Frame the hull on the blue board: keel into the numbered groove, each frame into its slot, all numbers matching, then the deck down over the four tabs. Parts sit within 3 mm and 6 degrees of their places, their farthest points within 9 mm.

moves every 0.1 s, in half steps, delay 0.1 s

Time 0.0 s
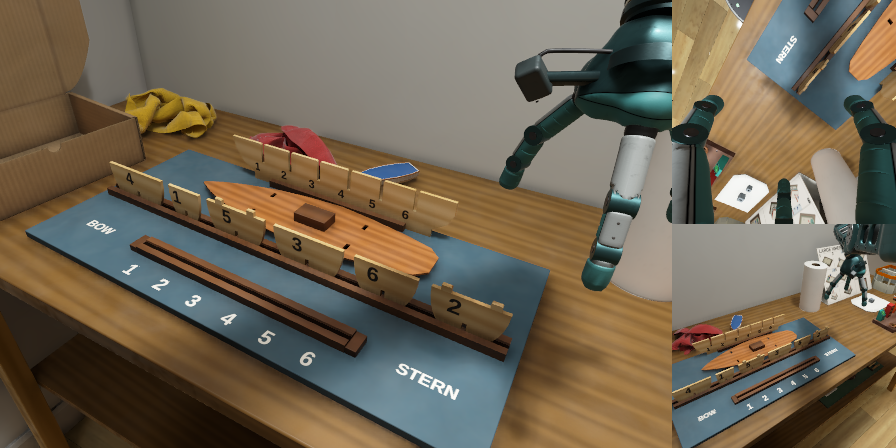C535 R558555335500600500539500592148t500416653i573542653m427542653e504488328

hold
R499500507500496500500t500506500i495497500m505497500
R498500517500488500500t500512500i490494500m510494500
R493500538501474502500i490494500m510494500
R486502559502460504500t500509500i491495500m509495500
R475502583502448504500t500506500i491495500m509495500
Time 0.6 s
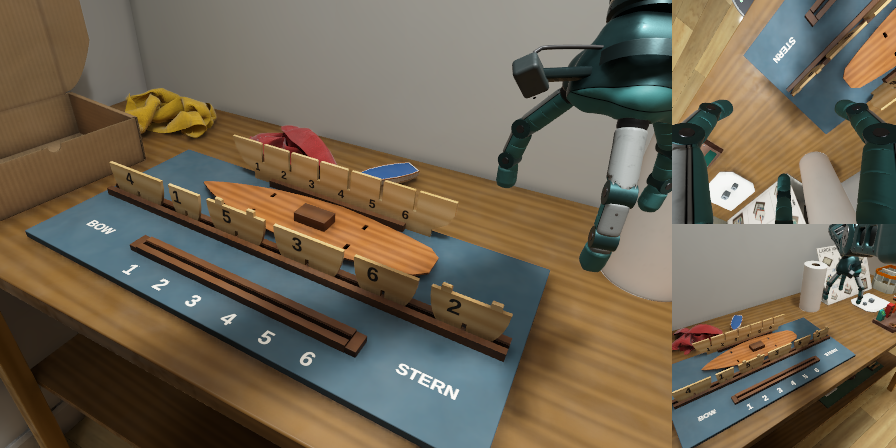C535 R557555341499600501525500597129t500427653i563536653m437536653e502489331

R467504596501442502500t500505500i491495500m509495500
R458506601501440502500t500505500i491495500m509495500
R450506598502442504500t500507500i491495500m509495500
R445508594504444503500t500508500i491495500m510495500
R442508591503446501500t500508500i490494500m510494500
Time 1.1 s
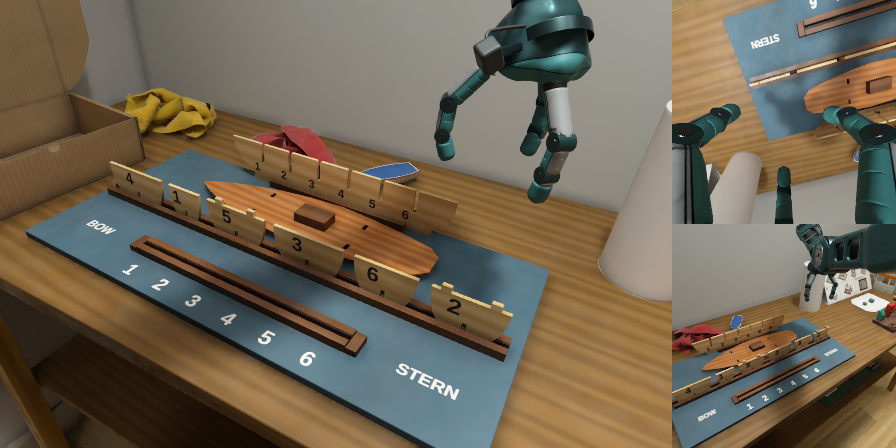C535 R546557367496600501471498596103t500437653i550529653m450529653e491500344

R438510589504448500500t500508500i490494500m510494500
R437510587505448502500t500508500i490494500m510494500
R434512586505448502500t500508500i490494500m510494500
R434512586504448500500t500508500i489494500m511494500
R433514584504448500500t500511500i489494500m511494500
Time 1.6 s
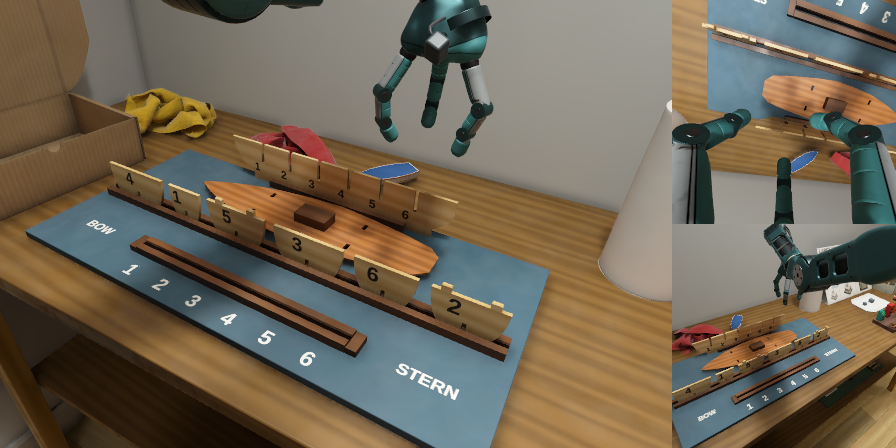C535 R528560391494600502428495569072t500449653i536521653m464521653e476510353

R434514586507448501500t500512500i489494500m511493500
R434516586507448501500t500512500i489493500m511493500
R437514587506448499500t500513499i489493499m512493499
R442514584506450499500t500513499i494497499m506497499
R449512576506454499500t500513500i495497500m505497500
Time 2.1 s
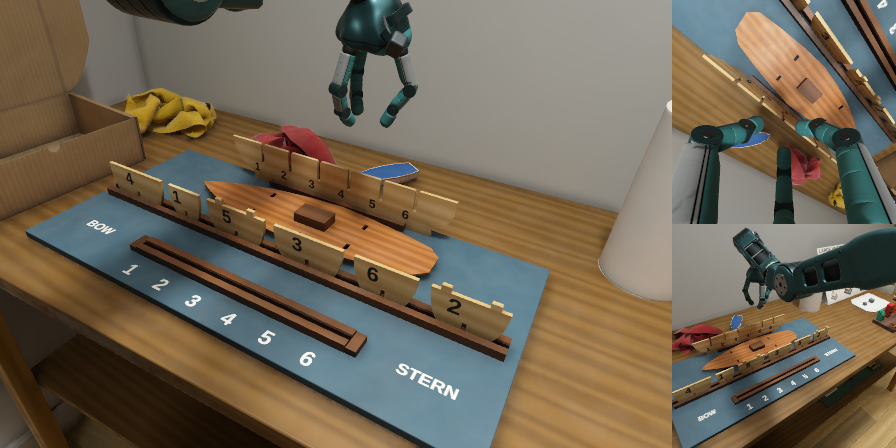C535 R510564415493600503404493525036t500467653i520511653m481511653e464512361

R462510556504464500500t500512500i497498500m502499500
R476506537504478500500t500501499i495497498m505497498
R488502520504488500500t500509495i485491492m515491492
Rt500501500i499500500m501500500
Rt500509498i493496497m507496497
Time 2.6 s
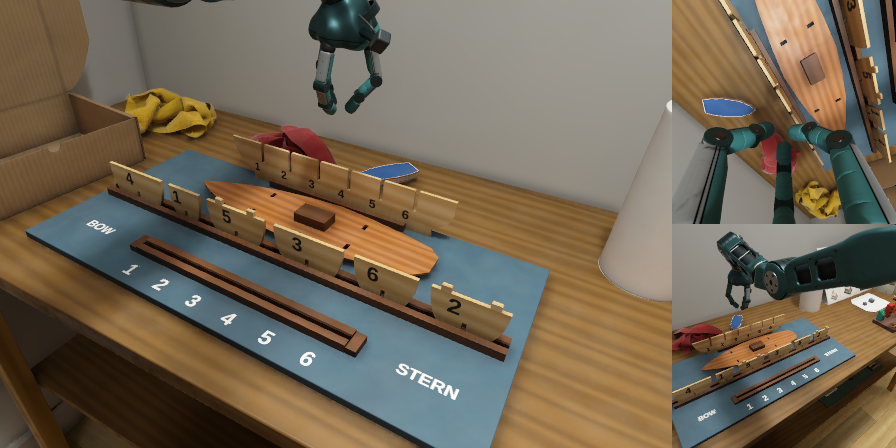C535 R503566426493600505400493501011t500480650i510506649m491505649e459510365

Rt500514495i487493492m512493492
Rt500498502i505503503m495503503
R500506500t500495503
R500518500e501516502
R500534500m495503502e501534502
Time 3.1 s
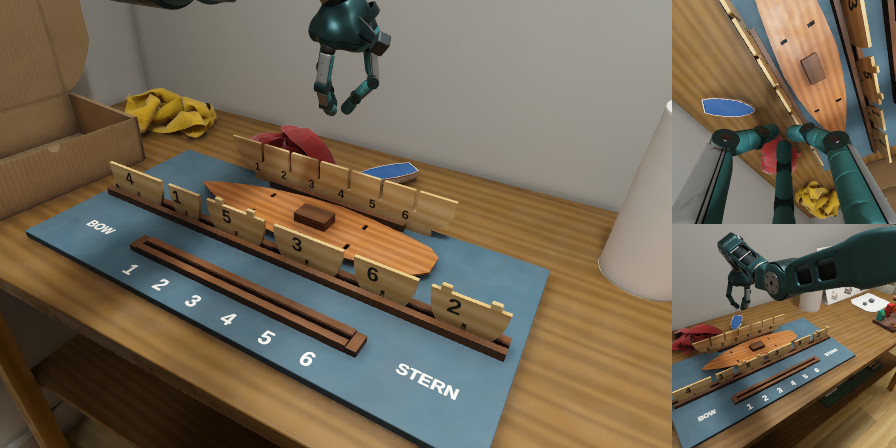C535 R503567426493600505400493501015t500483652i513507652m487507652e459510365

R500546500i502501500e500542500
R500548500e500540500
R500542500e500536500
R500536500e501534502
R500532500e501536502
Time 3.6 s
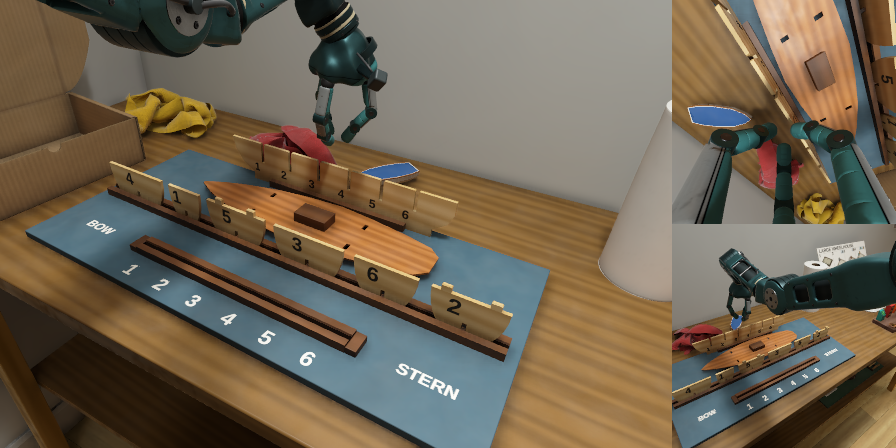C535 R503579426493600505400493501020t500482652i516509652m484509653e459520365

R500530500e501538502
R500520500e501534502
R500508500
hold
hold
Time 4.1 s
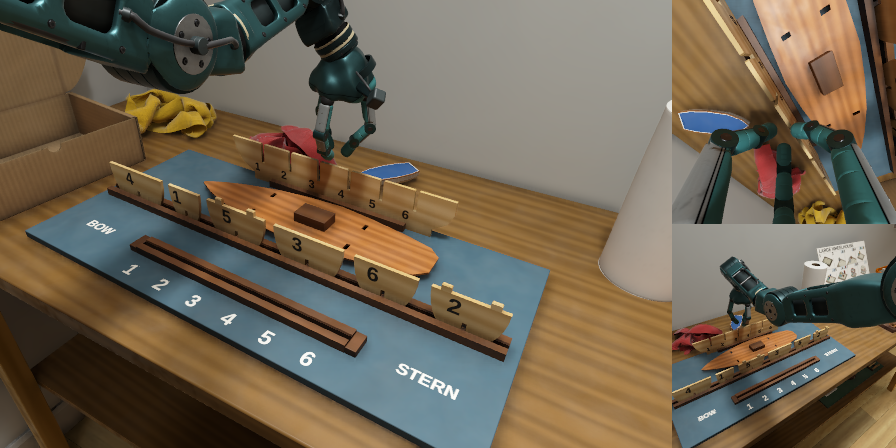C535 R503584426493600505400493501020t500482652i516509652m484509653e459529365

hold
hold
R503508496
R503516494498500501500
R505524493
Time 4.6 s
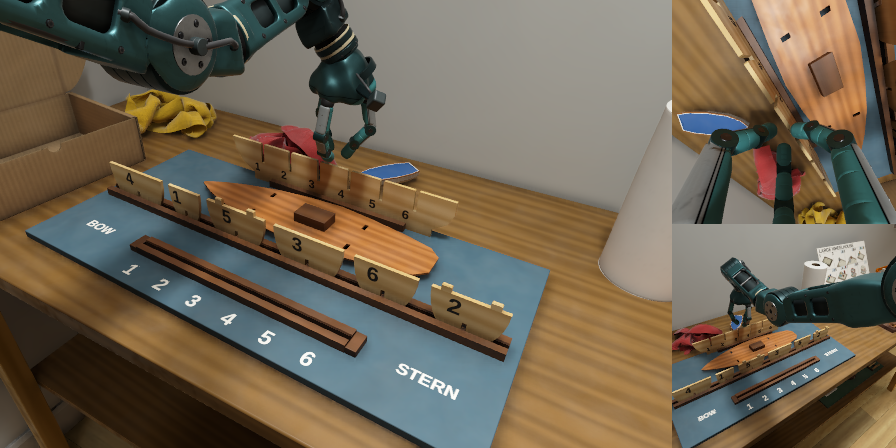C535 R503585426493600505400493501020t500482652i516509652m484509653e459529365

R504530495
R503528496
R499522498
R500512500
hold
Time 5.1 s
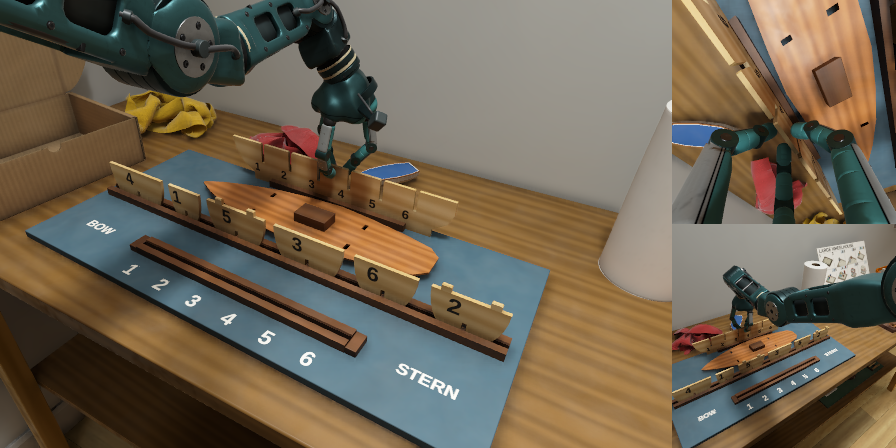C535 R503592425492600504400492501020t500482652i516509652m484509653e460529364

hold
Rt500502500i498499500m503498499
Rt500504500i496498500m505497499
Rt500504500m505497500
Rt500504500i496498500m504498500
Rt500504500i496498500m504498500
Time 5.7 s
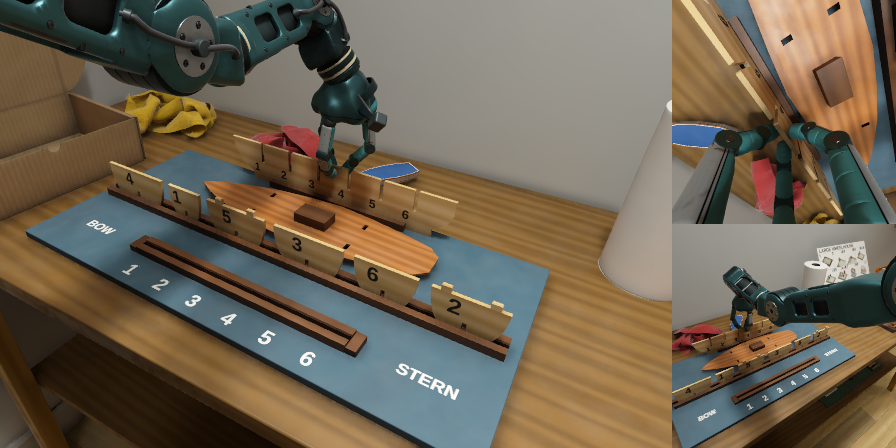C535 R504592425492600504400492501012t500485652i513507652m488507652e460529364

Rt500504500i496497500m505497500
Rt500504500i500500499
Rt500499500i500500499m505497499
Rt500504498i493496496m507496496
Rt500512493i481489489m517490488
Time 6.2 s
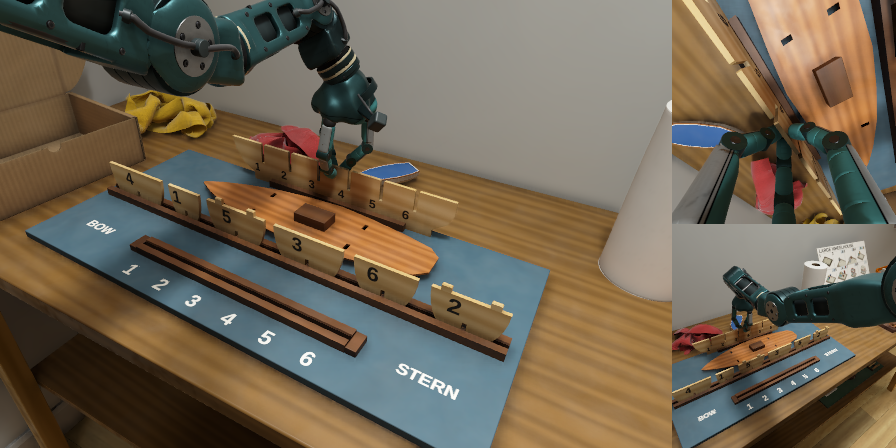C535 R504592425492600504400492501007t500488652i513507653m492505653e460529364

Rt500521488i471483480m526485479
Rt500521487i469482476m528484476
Ri469482476
hold
hold
R500496500
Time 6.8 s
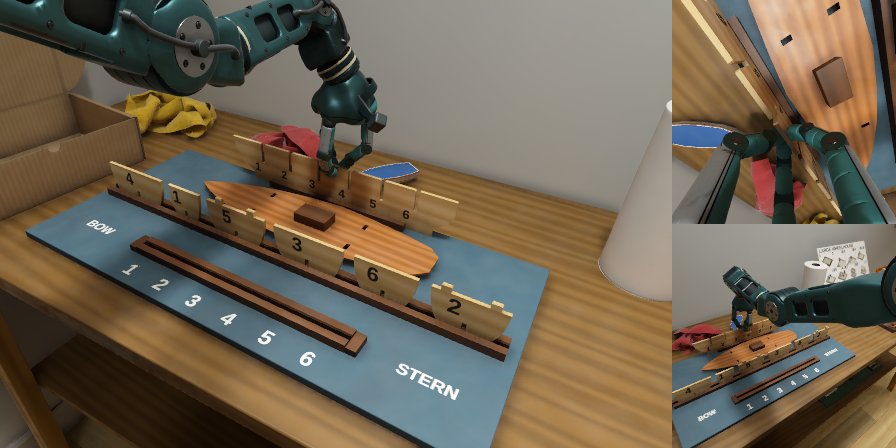C535 R504592425492600504400492501001t500493650i511506652m494503651e460529364

R500484500e500486500
R500468500e500468500
R500452500e500460500
R499448498e499460498
R499450498e500458500
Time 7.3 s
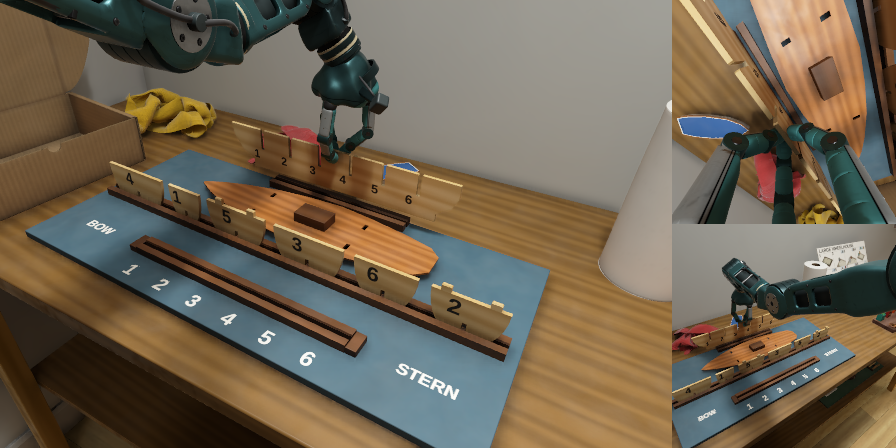C535 R504584425492600504400492501001t500493650i511506652m494503651e460523364

R500454500e500456500
R500460500e500458500
R500460500e500458500
R500462500e500458500
R500472500e501458502
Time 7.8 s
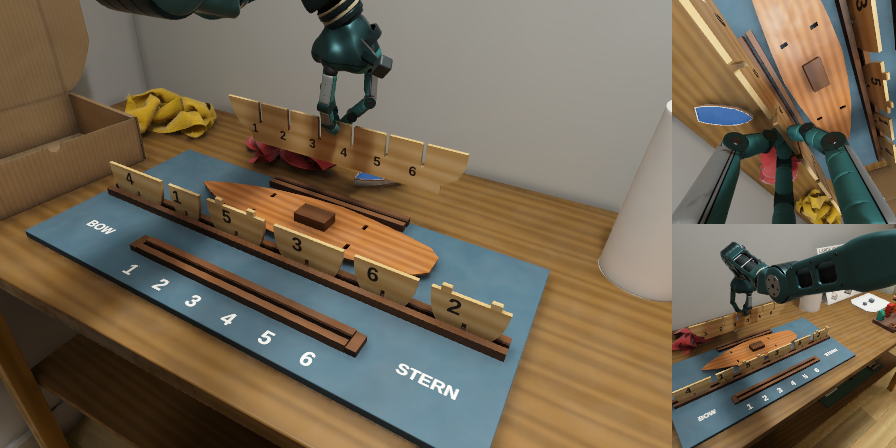C535 R504572425492600504400492501001t500493650i511506652m494503651e460512364

R500488500
hold
hold
hold
hold
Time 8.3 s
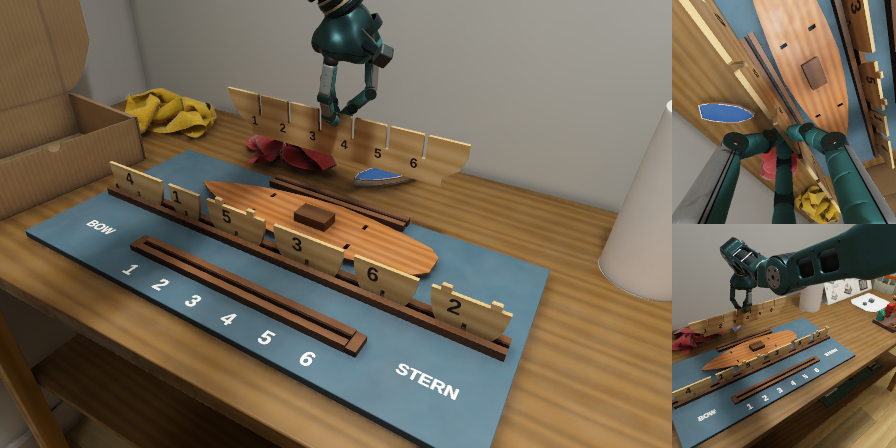C535 R504570425492600504400492501001t500493650i511506652m494503651e460507364

R492498489
R483498473
R470500450
R457500430
R449502416498500501500
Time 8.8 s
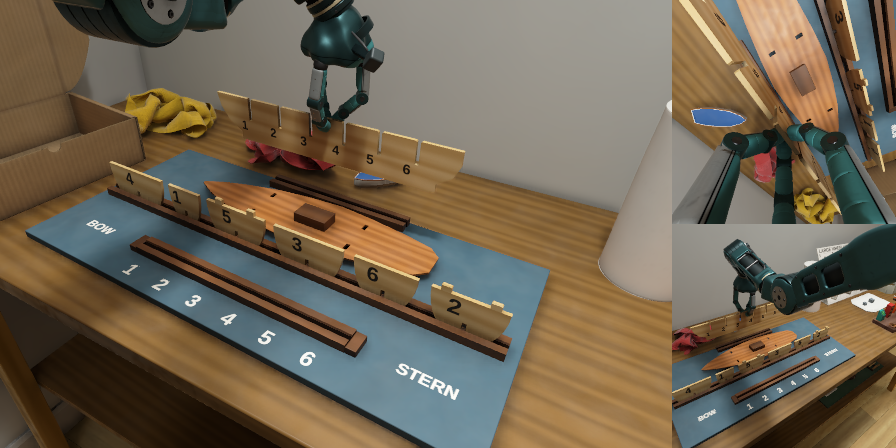C535 R499570417493600504400493501001t500493650i511506652m494503651e456516358

R446500409
R445500407
R446502409
R444502410496500502500
R444502410
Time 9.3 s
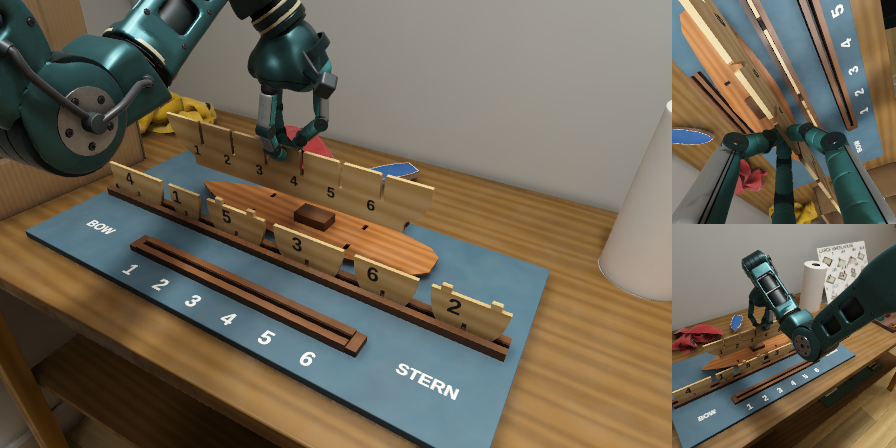C535 R484570392493600504400493501001t500493650i511506652m494503651e445536338

R446502409
R448506412496500502500
R459524429
R473544453t500518488i474485479
R486558478497500499500
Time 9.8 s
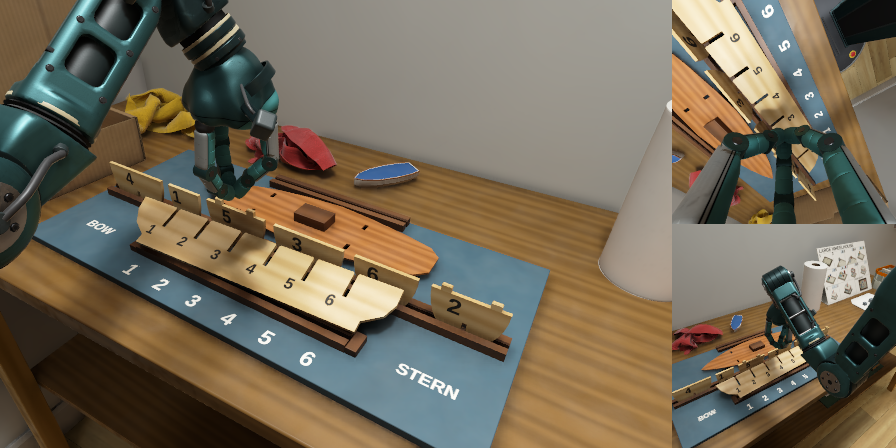C535 R471574370492600502400492501000t500494650i506503650m495503651e435546318

R495562496t500497502i502501502m499500501
R500552500499500498500t500500502i499499502m501499501
R500536500499500498500m502499501
R500518500t500503501i496498500
Rt500506497i491495495m509495495
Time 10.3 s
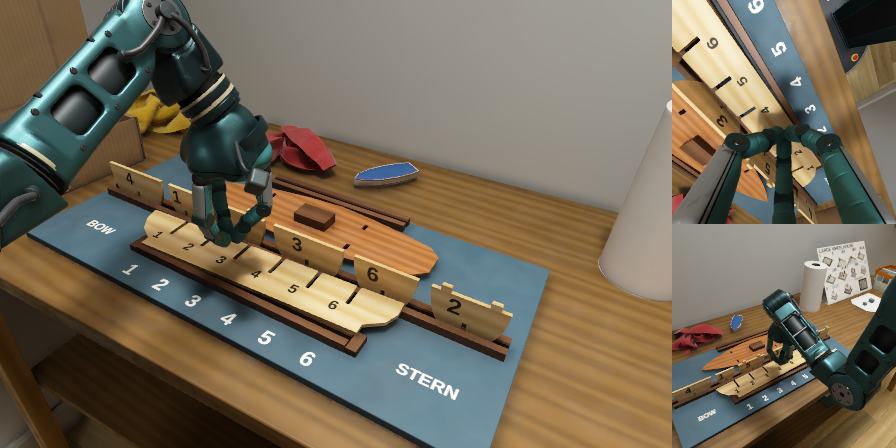C535 R470587368493600501400493501000t500492653i508504653m493504653e431547310

Rt500504498i493496496m507496496
Rt500505497
hold
Rt500505498
R498500501
B500500499
Rt500504498 B500500497
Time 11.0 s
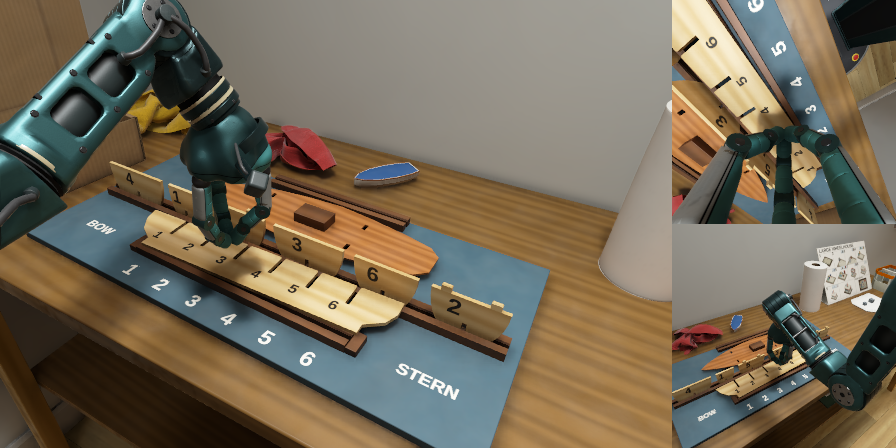C535 R470587369493600501400493501000t500492653i507504653m494504653e431547310

R498500501 B500500496
R497500504500498500500 B500500495
R497500504 B500500494
R496500505500498500500 B499500493
R493500504500498500500m506497497 B499500492
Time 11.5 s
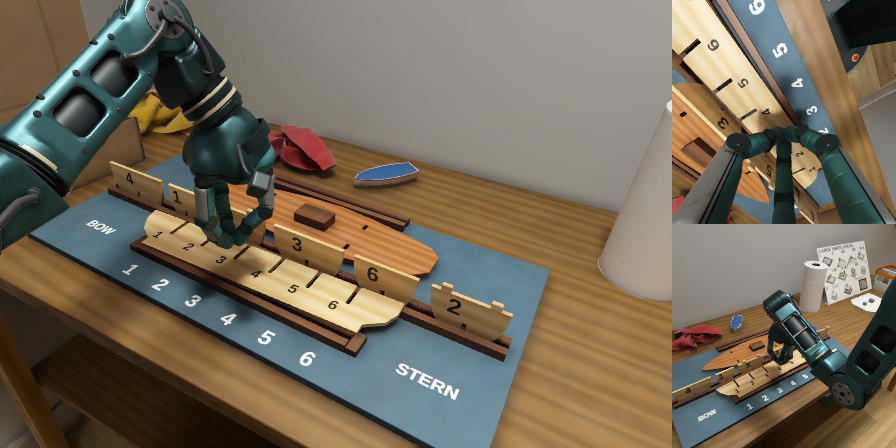C535 R471587368493600501400493502000t500492653i507504653m494504653e431547310

R491498505500498500500t500503498 B500500491
R490498506500496500500 B500500490
R489500509500496500500 B499500489
R489500509500496500500 B499500488
R489500509500496500500 B500500487
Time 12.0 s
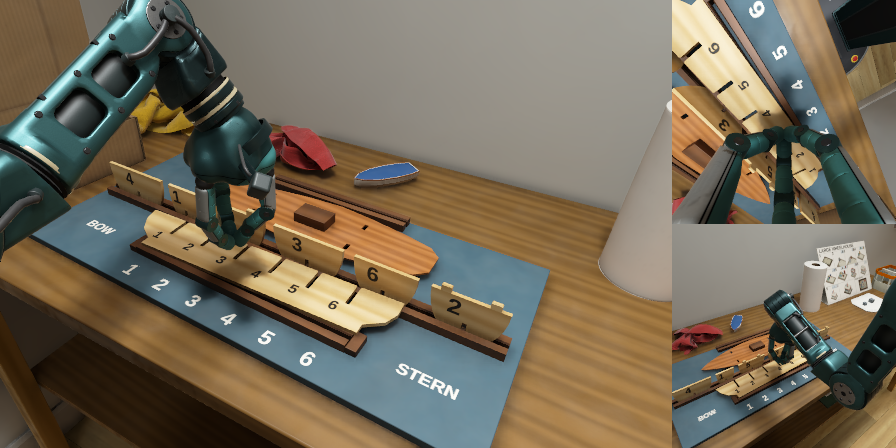C535 R471587368493600501400493503000t500492653i507504653m493504653e432547310

R487500510500496500500 B500500486
R484500512500494500500 B499500485
R482500513500494500500 B499500484
R482500512501494502500 B499500483
R482500512501494502500 B499500483
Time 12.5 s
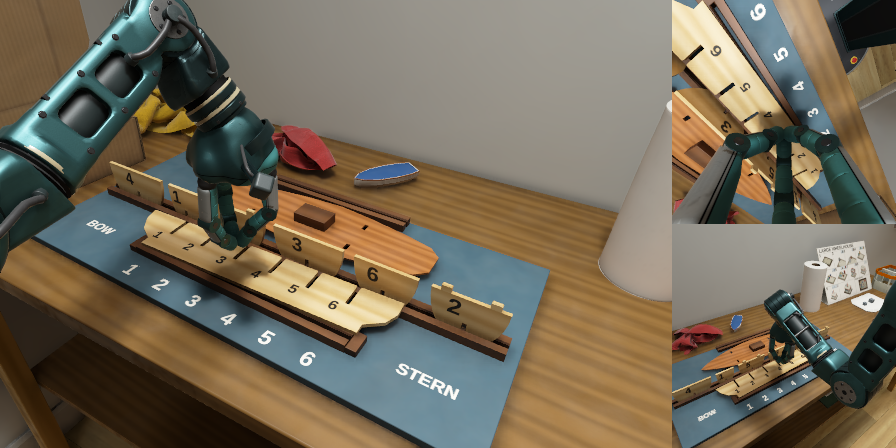C535 R472587367493600501400493504000t500492653i507504653m493504653e433547310

R480500514500494500500 B499500482
R480500514500492500500m505497497 B499500481
R479500515500492500500i495497497 B499500480
R476500515500492500500 B499500480
R477500515500492500500 B499500479
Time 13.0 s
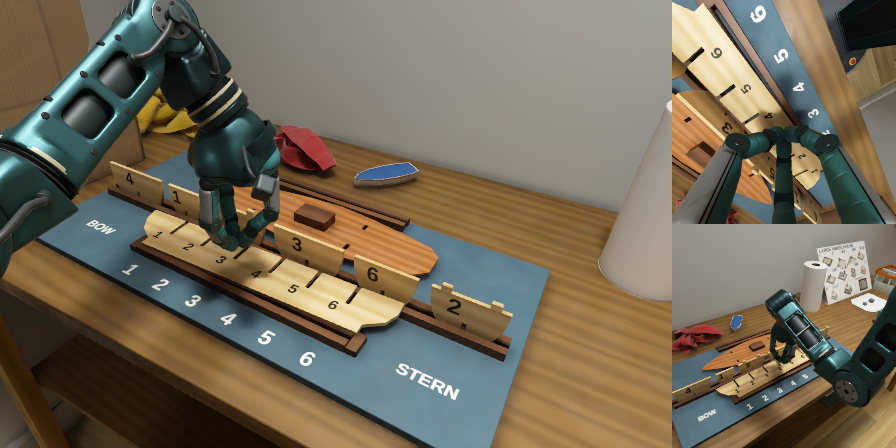C535 R472587367493600501400493504000t500492653i507504653m493504653e434547309

R475500517500492500500 B499500479
R476500517500492500500 B499500478
R475500516501492502500 B499500478
R473500518501492502500 B499500477
R474500519500490500500 B499500477
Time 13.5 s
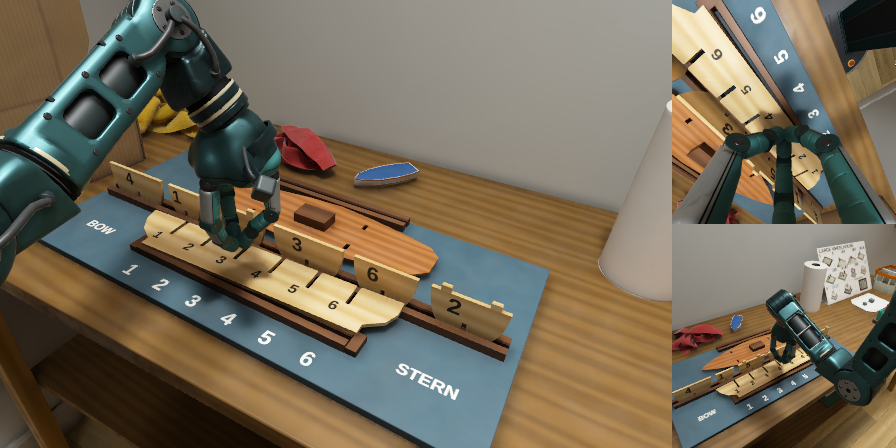C535 R472587367493600501400493504000t500492653i507504653m493504653e435547308

R474500519500490500500 B499500476
R473500521500490500500 B499500476
R472500520500492500500 B499500476
R471498519500490500500 B499500476
R471498520501490501500 B499500475
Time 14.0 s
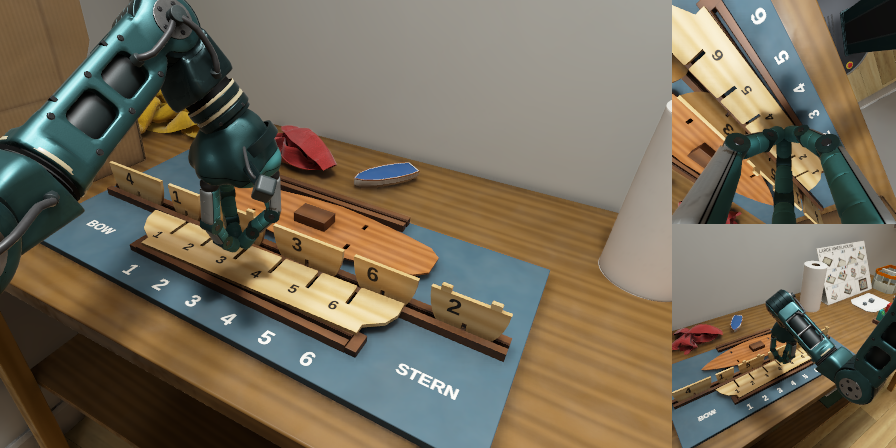C535 R473587367494600501400494505000t500492653i507504653m493504653e436547308

R472500520502490501500 B499500475
R472502521500490500500 B499500475
R470500522500490500500t500503498 B499500475
R468500521500490500500 B498500475
R470500520500490500500 B498500476
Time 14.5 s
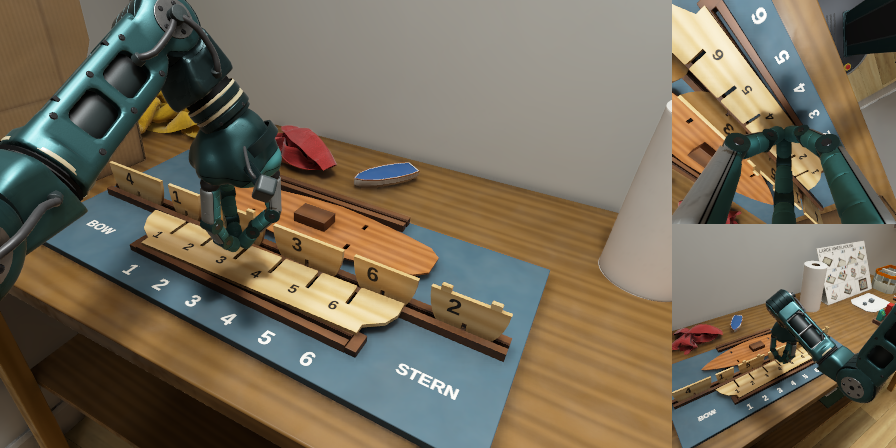C535 R473587367494600501400494504000t500492652i507504653m493504653e437547307

R470500521500490500500 B499500476
R471498521499490502500 B499500475
R472500520501490503500 B499500475
R473500520502490501500 B499500476
R471500520500490500500 B499500477
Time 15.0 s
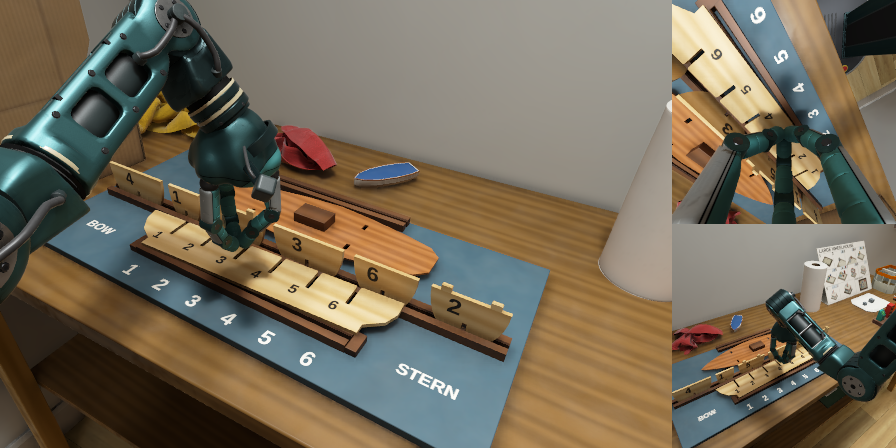C535 R472587367493600501400493504000t500492652i507504653m494504653e438546307

R470500519500490500500 B499500477
R471500518500490500500 B499500477
R472500519500490500500 B499500478
R474500520500492500500 B499500478
R475500519500492500500 B499500479
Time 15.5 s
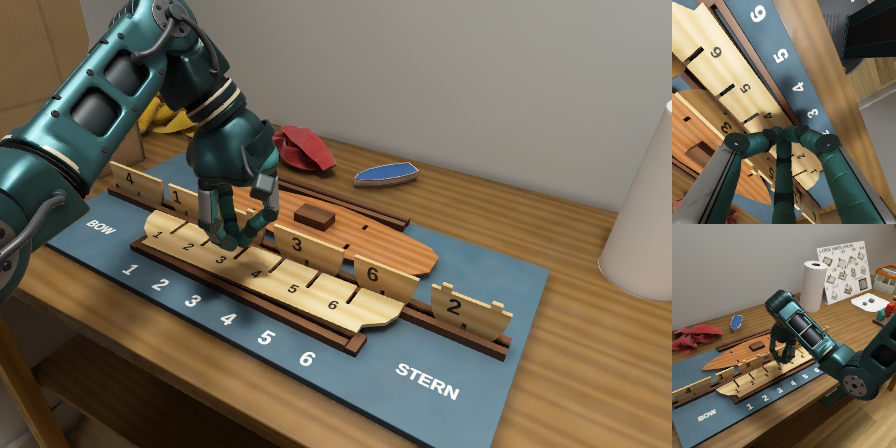C535 R472587367494600501400493503000t500492652i507504653m494504653e438546307

R473500518502492501500 B499500479
R475500517502492501500 B499500480
R476498516500492500500m504497497 B499500480
R476498516500490500500 B499500481
R476500516500492500500 B499500482
